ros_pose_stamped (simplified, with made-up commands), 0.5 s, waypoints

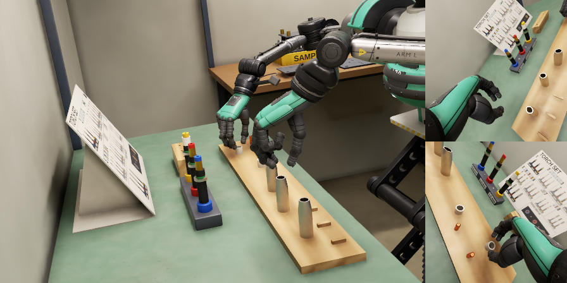R 485 -248 36, 0 0 -100, 86 51 0, 28, tips 15 25 124, 24 69 125, 7 68 125, -10 41 66, -22 39 60. L 523 288 179, -1 1 -100, -86 50 1, 18, tips 15 -31 124, 24 -63 125, 7 -63 125, -10 -40 66, -22 -39 59. Base. Camera 774 1106 519, -15 -93 -32, -97 20 -12
right_pose: {position: {x: 0.4850, y: -0.2480, z: 0.0360}, orientation: {x: -0.494, y: -0.869, z: 0.000, w: 0.001}}
right_gripper: {position: 0.0283}
right_thumb: {thumb_x: 0.0147, thumb_y: 0.0254, thumb_z: 0.1241}
right_index: {index_x: 0.0238, index_y: 0.0693, index_z: 0.1249}
right_middle: {middle_x: 0.0065, middle_y: 0.0680, middle_z: 0.1252}
right_ring: {ring_x: -0.0101, ring_y: 0.0405, ring_z: 0.0660}
right_little: {little_x: -0.0216, little_y: 0.0388, little_z: 0.0597}
left_pose: {position: {x: 0.5229, y: 0.2883, z: 0.1795}, orientation: {x: 0.498, y: -0.867, z: -0.004, w: 0.001}}
left_gripper: {position: 0.0177}
left_thumb: {thumb_x: 0.0152, thumb_y: -0.0305, thumb_z: 0.1240}
left_index: {index_x: 0.0236, index_y: -0.0630, index_z: 0.1250}
left_middle: {middle_x: 0.0066, middle_y: -0.0635, middle_z: 0.1252}
left_ring: {ring_x: -0.0099, ring_y: -0.0399, ring_z: 0.0657}
left_little: {little_x: -0.0217, little_y: -0.0388, little_z: 0.0595}
base: {forward: 0.0000, left: 0.0000, turn_left: 0.000}

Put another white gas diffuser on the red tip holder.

right_pose: {position: {x: 0.4850, y: -0.2480, z: 0.0180}, orientation: {x: -0.498, y: -0.867, z: 0.000, w: 0.001}}
right_gripper: {position: 0.0170}
right_thumb: {thumb_x: 0.0148, thumb_y: 0.0314, thumb_z: 0.1241}
right_index: {index_x: 0.0238, index_y: 0.0627, index_z: 0.1255}
right_middle: {middle_x: 0.0065, middle_y: 0.0616, middle_z: 0.1252}
right_ring: {ring_x: -0.0102, ring_y: 0.0406, ring_z: 0.0657}
right_little: {little_x: -0.0209, little_y: 0.0397, little_z: 0.0593}
left_pose: {position: {x: 0.5226, y: 0.2881, z: 0.1801}, orientation: {x: 0.499, y: -0.867, z: -0.006, w: -0.005}}
left_gripper: {position: 0.0181}
left_thumb: {thumb_x: 0.0153, thumb_y: -0.0302, thumb_z: 0.1240}
left_index: {index_x: 0.0237, index_y: -0.0632, index_z: 0.1249}
left_middle: {middle_x: 0.0066, middle_y: -0.0636, middle_z: 0.1253}
left_ring: {ring_x: -0.0099, ring_y: -0.0399, ring_z: 0.0662}
left_little: {little_x: -0.0210, little_y: -0.0387, little_z: 0.0589}
base: {forward: 0.0000, left: 0.0001, turn_left: 0.000}
